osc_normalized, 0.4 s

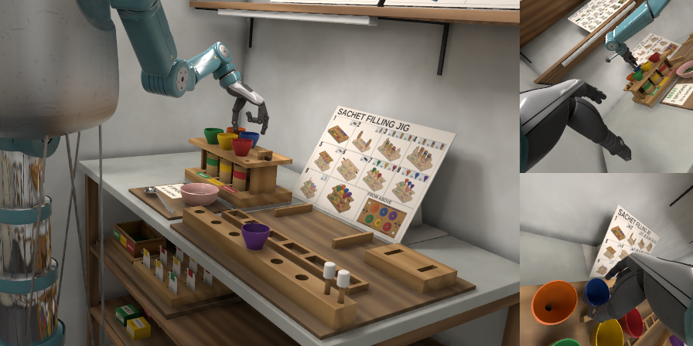R 523 -366 189, 1 0 -100, 9 -100 1, 43, tips 15 7 125, 15 86 125, 6 44 74. L 465 101 231, 27 -44 -86, -45 73 -51, 96, tips 15 12 123, 21 -106 124, 4 -106 125. Base. Camera -1029 -821 495, 93 25 -26, 28 -96 7

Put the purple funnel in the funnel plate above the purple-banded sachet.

[-0.440, -0.044, 0.101, 0.000, 0.000, 0.000, 0.04, 0.000, -0.010, 0.000, 0.000, 0.009, 0.000, 0.000, 0.000, 0.000, 0.000, 0.000, 0.000, 0.000, 0.000, 0.000, -1.00, 0.000, 0.000, 0.000, 0.000, 0.000, 0.000, 0.000, 0.000, 0.000, 0.000, 0.000, 0.000]
